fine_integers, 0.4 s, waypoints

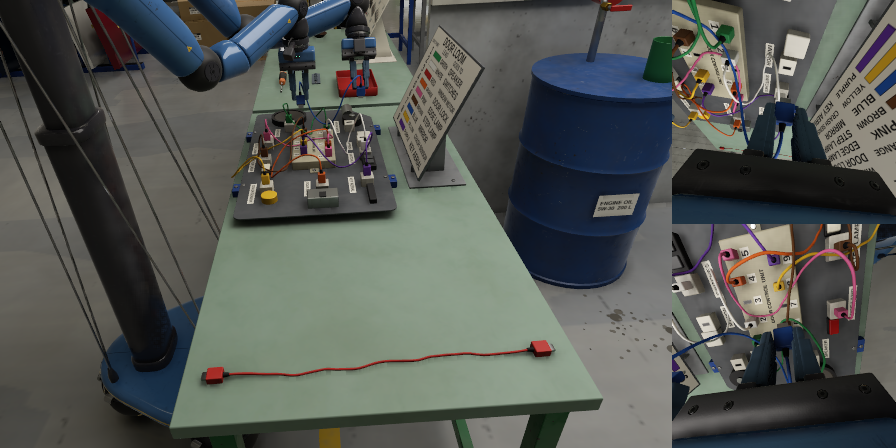R 424 183 190, 0 -1 -100, -100 0 0, 23. L 596 230 193, 0 -47 -88, 100 0 0, 23. Base. Camera 479 -1110 634, 2 83 -56, 100 -5 -4
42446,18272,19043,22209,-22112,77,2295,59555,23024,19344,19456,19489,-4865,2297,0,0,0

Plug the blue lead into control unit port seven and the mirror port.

44314,16043,14874,24269,-23519,-5572,0,59556,22350,15957,18839,18761,-5798,0,17,-34,3
